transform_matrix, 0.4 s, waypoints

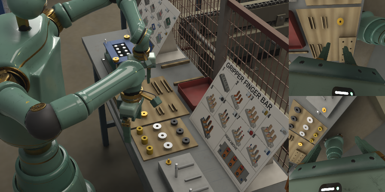R 472 -246 219, -1 -1 -100, -17 -98 1, 110. L 463 131 138, 0 0 -100, -99 -17 1, 42. Base. Camera 607 -1144 1041, -8 79 -61, 100 9 -2
right matrix: 0.985 -0.173 -0.005 0.472 -0.173 -0.985 -0.006 -0.246 -0.004 0.007 -1.000 0.219; gripper: 0.110
left matrix: 0.168 -0.986 -0.005 0.463 -0.986 -0.168 -0.003 0.131 0.003 0.005 -1.000 0.138; gripper: 0.042
base: 0.000 0.000 0.000

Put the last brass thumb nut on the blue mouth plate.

right matrix: 0.985 -0.172 -0.005 0.471 -0.173 -0.985 -0.005 -0.245 -0.004 0.006 -1.000 0.220
left matrix: 0.604 -0.797 0.001 0.473 -0.797 -0.604 -0.008 0.070 0.007 0.004 -1.000 0.079
